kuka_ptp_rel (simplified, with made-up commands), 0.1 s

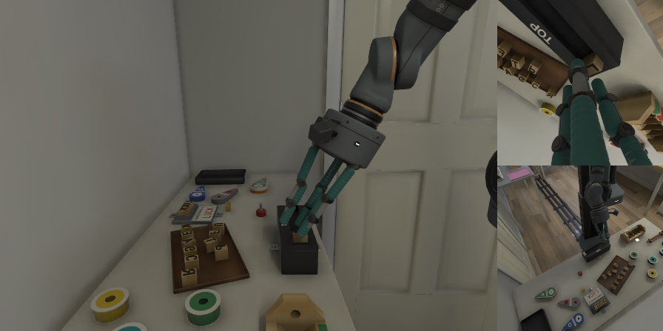R joints 21 20 -3 143 39 35 -11, 496 -159 95, 47 9 -88, -86 -17 -48, 28. Torso joints 665. Base. Camera 459 311 320, 24 -94 -25, -97 -24 -4

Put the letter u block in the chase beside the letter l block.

PTP_REL {A1 -2.00, A2 1.38, A3 -0.11, A4 -0.83, A5 -0.80, A6 -1.62, A7 4.89}
GRIP(40.2)
